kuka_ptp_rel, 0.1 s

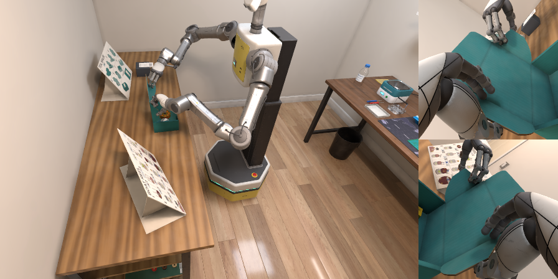R joints 43 64 -63 117 36 -15 11, 638 -137 197, 49 28 -83, 26 86 44, 44, tips 13 19 134, 25 78 135, 7 81 135, -11 44 65. L joints 27 46 -34 119 56 -39 -22, 638 121 195, 49 -29 -82, -25 86 -45, 48, tips 13 -18 134, 26 -82 136, 7 -82 136, -11 -43 72. Torso joints 744. Base. Camera 654 1251 1022, -21 -69 -69, -97 24 6

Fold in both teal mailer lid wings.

R: PTP_REL {A1 -3.32, A2 -2.60, A3 3.87, A4 1.14, A5 -3.81, A6 -4.77, A7 3.55}
R: GRIP(37.9)
R: SET_thumb({thumb_x 0.2, thumb_y -1.1, thumb_z 0.8})
R: SET_index({index_x -0.1, index_y 1.9, index_z 0.8})
R: SET_middle({middle_x -0.6, middle_y 2.0, middle_z 0.9})
L: PTP_REL {A1 -1.33, A2 -2.39, A3 1.00, A4 0.89, A5 -5.23, A6 -2.32, A7 4.44}
L: GRIP(44.0)
